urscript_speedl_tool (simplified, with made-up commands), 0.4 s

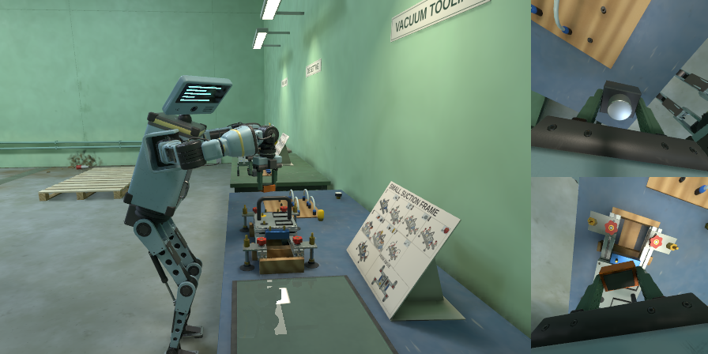R 5 316 1339, -1 100 0, 83 1 56, 55. L -53 357 1863, 1 100 -1, -91 0 -40, 56. Base. Camera 529, 0 20 98, 100 1 0

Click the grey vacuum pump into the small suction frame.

right: speedl(in_tool([-0.235, -0.046, -0.087, -0.02, 0.00, 0.82]), a=5)
right: rq_move(150)
left: speedl(in_tool([0.000, 0.000, 0.000, 0.00, 0.00, 0.00]), a=5)
left: rq_move(149)
set_base([0.000, 0.000, 0.000])
